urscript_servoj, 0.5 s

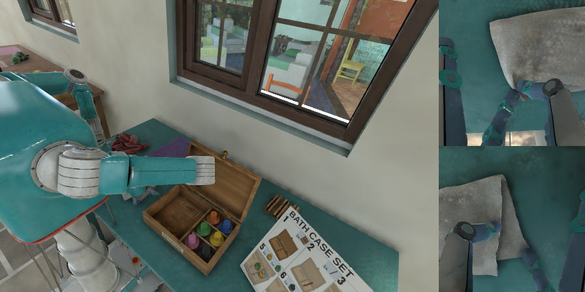R joints 64 37 -105 131 32 -73 -92, 258 -113 21, 22 14 -96, -81 -52 -26, 40, tips 0 -26 123, 96 0 108, 0 27 123, -96 0 108. L joints 72 38 -99 132 -121 74 66, 245 123 67, 1 -1 -100, 67 -74 2, 1, tips 0 18 122, 85 0 118, 0 4 122, -76 0 121. Torso joints 512. Base. Camera -80 -699 811, 67 42 -61, 59 -80 10
servoj([1.1118, 0.6457, -1.8319, 2.2803, 0.5592, -1.2682, -1.6099]) # right
rq_move(174) # right
set_thumb([0.000, -0.026, 0.123]) # right
set_index([0.096, 0.000, 0.108]) # right
set_middle([0.000, 0.027, 0.123]) # right
set_ring([-0.096, 0.000, 0.108]) # right
servoj([1.2528, 0.6637, -1.7206, 2.3001, -2.1105, 1.2963, 1.1465]) # left
rq_move(253) # left
set_thumb([0.000, 0.018, 0.122]) # left
set_index([0.085, 0.000, 0.118]) # left
set_middle([0.000, 0.004, 0.122]) # left
set_ring([-0.076, 0.000, 0.121]) # left
set_torso([0.512])
set_base([0.000, 0.000, 0.0000])

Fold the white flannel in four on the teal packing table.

servoj([1.1109, 0.6460, -1.8327, 2.2799, 0.5573, -1.2674, -1.6098]) # right
rq_move(170) # right
set_index([0.097, 0.000, 0.108]) # right
set_middle([0.000, 0.030, 0.123]) # right
set_ring([-0.096, 0.000, 0.109]) # right
servoj([1.1987, 0.5690, -1.7082, 2.2641, -2.1362, 1.3556, 1.3187]) # left
rq_move(255) # left
set_thumb([0.000, -0.002, 0.110]) # left
set_middle([0.000, 0.030, 0.098]) # left
set_ring([-0.075, 0.000, 0.122]) # left
set_base([0.000, 0.000, 0.0004])
